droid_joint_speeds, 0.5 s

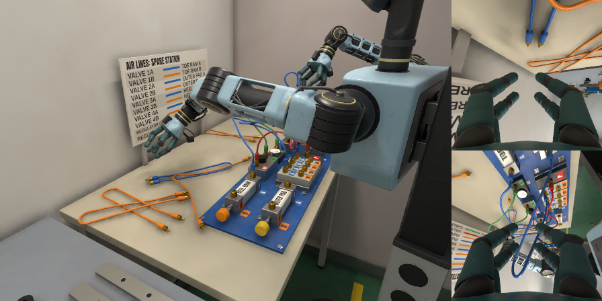R joints 84 85 -59 117 -51 82 48, 395 -231 289, 11 64 -76, -98 17 0, 26, tips 18 -21 131, 19 21 131, -19 21 131, -19 -21 131. L joints 99 11 -128 52 -108 86 -153, 658 291 118, 25 73 -64, -95 30 -3, 26, tips 19 21 131, 19 -21 131, -19 -21 131, -19 21 131. Torso joints 701. Base. Camera -144 724 495, 66 -64 -40, -70 -71 -2

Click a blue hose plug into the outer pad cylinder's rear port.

[0.01, -0.01, 0.01, -0.01, 0.00, 0.02, 0.01, 0.76, 0.000, 0.000, 0.000, 0.000, 0.000, 0.000, 0.000, 0.000, 0.000, 0.000, 0.000, 0.000, -0.10, 0.01, 0.09, -0.05, -0.12, 0.01, -0.01, 0.77, 0.000, 0.000, 0.000, 0.000, 0.000, 0.000, 0.000, 0.000, 0.000, 0.000, 0.000, 0.000, -0.007, 0.000, 0.000, 0.000]
